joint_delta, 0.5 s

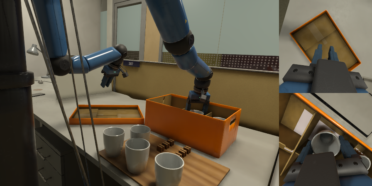R joints -4 40 34 9 -65 -44, 668 -149 96, 15 15 -98, 71 -71 0, 79. L joints -3 0 108 -32 -111 88, 420 308 205, -5 50 -87, 99 11 0, 22. Torso joints 781. Base. Camera -203 -524 387, 73 65 -21, 68 -74 5

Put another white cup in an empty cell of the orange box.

R500514460502525495511 L500501499500500500500 B500500500
